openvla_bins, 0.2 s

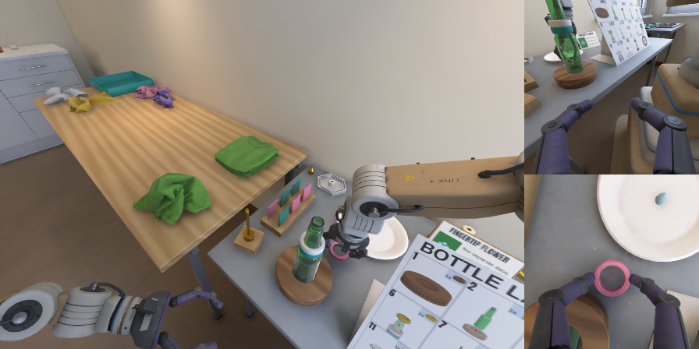R 224 216 593, 11 59 80, 90 29 -34, 49, tips 0 -32 146, 0 33 146. L -101 308 423, 94 26 22, -1 65 -76, 55, tips 0 36 146, 0 -36 147. Base. Head 10 40. Camera 585, 0 -76 -65

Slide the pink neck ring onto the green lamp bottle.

127 100 109 128 111 114 69 128 128 128 128 128 128 128 128 128 128 128 128 112 128 128 128 128 128 128 128 128 128 128 128
